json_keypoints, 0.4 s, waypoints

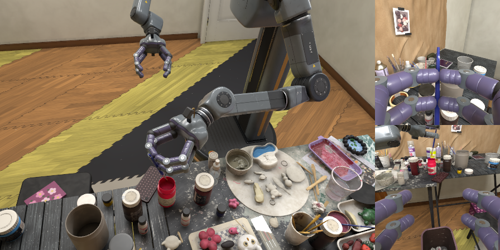R 531 181 168, 14 94 -31, 99 -15 0, 78, tips 22 -48 176, 22 49 176, -22 48 176, -22 -49 176. L 607 699 246, 81 54 -22, 56 -83 0, 0, tips 22 9 155, 22 -7 155, -22 -10 156, -22 10 156. Camera 662 1130 843, -21 -67 -72, -97 24 6
{"right": {"points": [514.8, 67.7, 205.2, 483.1, 187.8, 168.4, 579.8, 173.4, 168.2], "thumb": [22.0, -48.3, 176.3], "index": [22.1, 48.6, 175.9], "middle": [-22.1, 48.4, 175.7], "ring": [-22.1, -48.7, 175.7]}, "left": {"points": [509.7, 633.8, 272.2, 612.7, 690.4, 246.0, 601.6, 707.1, 245.9], "thumb": [22.0, 9.4, 155.2], "index": [22.1, -6.8, 155.2], "middle": [-22.1, -10.1, 156.2], "ring": [-22.1, 10.5, 156.2]}}

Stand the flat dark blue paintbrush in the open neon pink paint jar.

{"right": {"points": [514.8, 67.7, 205.1, 482.8, 187.9, 168.3, 580.2, 173.4, 168.1], "index": [22.1, 49.0, 175.9], "middle": [-22.1, 48.1, 175.7], "ring": [-22.1, -49.0, 175.8]}, "left": {"points": [503.3, 629.1, 216.7, 606.2, 686.9, 192.5, 594.8, 703.6, 192.5], "thumb": [22.0, 8.4, 154.7], "index": [22.1, -5.7, 154.3], "middle": [-22.1, -6.3, 154.2], "ring": [-22.1, 7.6, 154.0]}}
